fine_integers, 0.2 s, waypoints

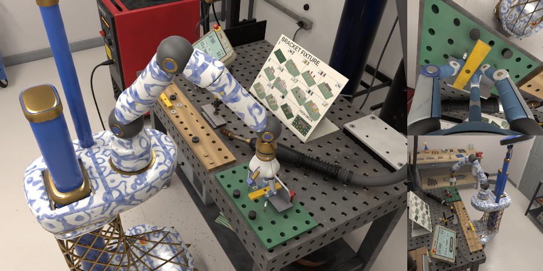R 380 -324 110, 3 -3 -100, 5 100 -2, 12, tips 0 -30 146, 5 3 145, -6 3 145. Base. Camera -161 -922 1031, 36 66 -66, 88 -47 0
38046,-32358,10967,722,31115,-397,1221,0,-2977,14587,480,293,14544,-608,330,14501,0,0,0

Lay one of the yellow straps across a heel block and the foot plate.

38103,-33766,9443,312,31078,-572,1098,0,-1519,14047,-1172,-726,13312,1014,-557,13385,0,-1,1
